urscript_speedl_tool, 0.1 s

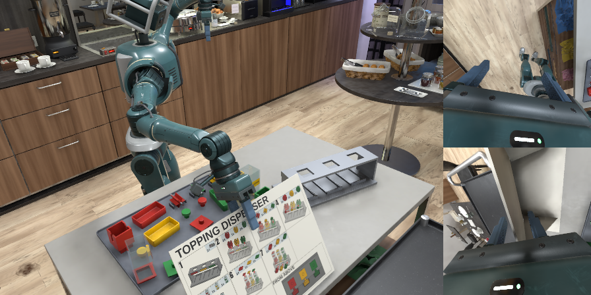R 27 604 661, 32 86 -39, -55 50 66, 44. L -93 401 1796, 0 100 0, 9 0 -100, 110. Base. Camera 831, -3 50 86, 100 6 0

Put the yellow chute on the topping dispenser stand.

speedl(in_tool([-0.004, -0.006, -0.030, 0.00, 0.00, 0.00]), a=5) # right
rq_move(153) # right
speedl(in_tool([0.000, 0.000, 0.000, 0.00, 0.00, 0.00]), a=5) # left
rq_move(0) # left
set_base([0.000, 0.000, 0.00])
